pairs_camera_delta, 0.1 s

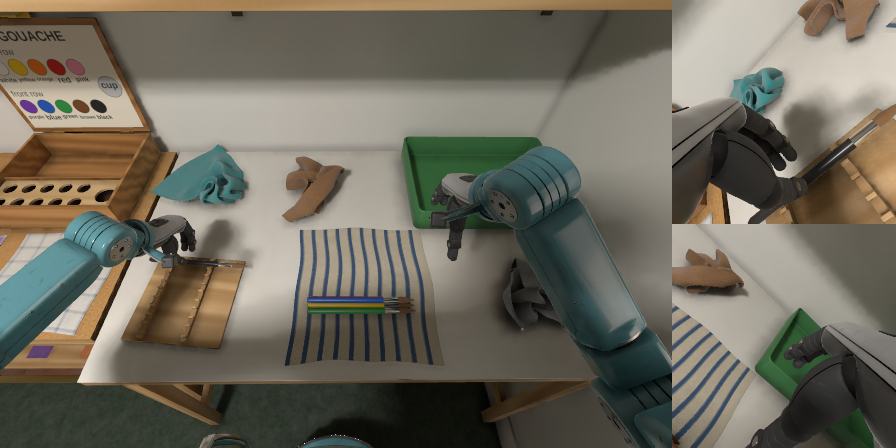R 189 1 560, 0 62 78, 0 -78 62, 96, tips 15 -12 123, 21 106 124, 4 106 125. L -327 64 702, 0 62 78, -8 78 -62, 20, tips 15 -30 125, 21 -64 125, 4 -64 125. Base. Head 0 52. Camera 650, 0 -62 -78

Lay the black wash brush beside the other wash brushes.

R: position x=+0 y=+0 z=+0 | L: position x=-3 y=+11 z=+12 rotation rx=+0.0 ry=+0.0 rz=+0.0 grip=-1 thumb thumb_x=+0 thumb_y=+0 thumb_z=+0 index index_x=+0 index_y=+0 index_z=+0 middle middle_x=+0 middle_y=+1 middle_z=+0 | base forward=+0 left=+0 turn_left=+0.0
